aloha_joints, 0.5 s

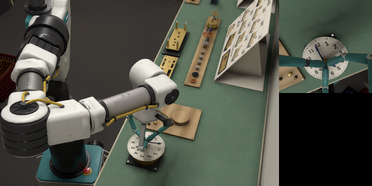R joints -26 108 28 124 -79 79 22, 378 -311 51, 0 0 -100, -94 -34 0, 5, tips 0 -7 164, 8 4 168, -9 5 168. Torso joints 298. Camera 407 -1067 983, -5 73 -68, 100 7 0
[-0.451, 1.891, 0.492, 2.159, -1.381, 1.371, 0.383, 0.03, 0.000, -0.007, 0.164, 0.008, 0.004, 0.168, -0.009, 0.005, 0.168, 0.298]

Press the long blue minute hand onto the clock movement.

[-0.463, 1.900, 0.491, 2.158, -1.384, 1.356, 0.387, 0.00, 0.000, -0.001, 0.161, -0.003, -0.003, 0.160, 0.001, -0.002, 0.160, 0.298]
